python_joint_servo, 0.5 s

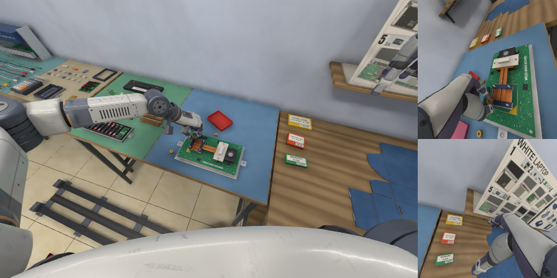R joints 135 83 -100 121 -107 114 -102, 410 -450 366, 0 0 -100, 62 -79 0, 96, tips 15 -12 123, 21 106 124, 4 106 125, -13 107 122, -28 104 102. L joints 84 34 -102 97 96 -41 -21, 516 22 59, -1 1 -100, -20 98 1, 3, tips 15 -35 124, 16 -60 125, 7 -45 63, -10 -42 56, -22 -42 51. Torso joints 693. Base. Head -5 54. Camera 123 -7 575, 59 -5 -81, -9 -100 0
right.servo_j([2.351, 1.449, -1.743, 2.120, -1.860, 1.983, -1.784])
right.gripper.move(0.096)
right.move_thumb(0.015, -0.012, 0.123)
right.move_index(0.021, 0.106, 0.124)
right.move_middle(0.004, 0.106, 0.125)
right.move_ring(-0.013, 0.107, 0.122)
right.move_little(-0.028, 0.104, 0.102)
left.servo_j([1.460, 0.588, -1.775, 1.692, 1.669, -0.710, -0.364])
left.gripper.move(0.003)
left.move_thumb(0.015, -0.035, 0.124)
left.move_index(0.016, -0.060, 0.125)
left.move_middle(0.007, -0.045, 0.063)
left.move_ring(-0.010, -0.042, 0.056)
left.move_little(-0.022, -0.042, 0.051)
torso.move(0.693)
base.move(0.000, 0.000, 0.000)
head.move(-0.089, 0.941)

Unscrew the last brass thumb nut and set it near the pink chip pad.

right.servo_j([2.351, 1.449, -1.743, 2.122, -1.860, 1.983, -1.783])
left.servo_j([1.458, 0.590, -1.805, 1.918, 0.859, -0.869, 0.925])
left.gripper.move(0.000)
left.move_thumb(0.017, -0.043, 0.121)
left.move_index(0.018, -0.049, 0.122)
left.move_ring(-0.010, -0.042, 0.057)
left.move_little(-0.021, -0.041, 0.052)
